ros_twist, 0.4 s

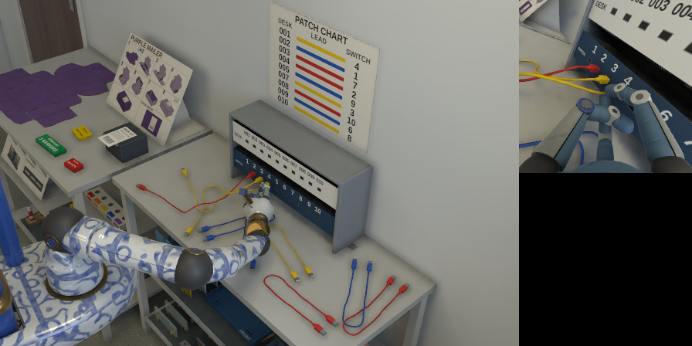R 673 72 85, 56 83 -1, 83 -56 2, 14, tips 0 28 101, 8 3 146, -8 3 146. Base. Camera -157 -1238 1291, 43 68 -59, 85 -53 0

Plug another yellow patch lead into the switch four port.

twist: {linear: {x: 0.033, y: -0.003, z: 0.001}, angular: {x: 0.00, y: 0.00, z: -0.26}}
gripper: {position: 0.018}
thumb: {thumb_x: 0.000, thumb_y: 0.000, thumb_z: 0.000}
index: {index_x: 0.000, index_y: 0.000, index_z: 0.000}
middle: {middle_x: 0.000, middle_y: 0.000, middle_z: 0.000}
cmd_vel: {linear: {x: 0.000, y: 0.000}, angular: {z: 0.000}}
